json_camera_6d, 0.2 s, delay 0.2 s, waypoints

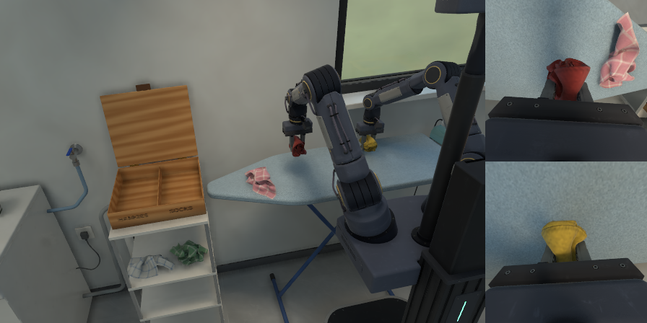R 576 -71 1593, 7 84 53, -99 12 -6, 28. L 224 -56 1423, 7 84 53, -98 16 -12, 30. Base. Camera 1745, -7 -84 -53
{"right": {"position": [0.576, -0.071, 1.593], "rotation": [0.118, 0.523, -0.844, -0.991, 0.120, -0.064], "gripper": 0.028}, "left": {"position": [0.224, -0.056, 1.423], "rotation": [0.185, 0.511, -0.839, -0.980, 0.158, -0.120], "gripper": 0.030}, "base": [0.000, 0.000, 0.000]}

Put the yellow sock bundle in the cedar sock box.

{"right": {"position": [0.552, -0.132, 1.537], "rotation": [0.118, 0.519, -0.847, -0.990, 0.127, -0.060], "gripper": 0.027}, "left": {"position": [0.224, -0.056, 1.423], "rotation": [0.192, 0.511, -0.838, -0.979, 0.161, -0.126], "gripper": 0.030}, "base": [0.000, 0.000, 0.000]}
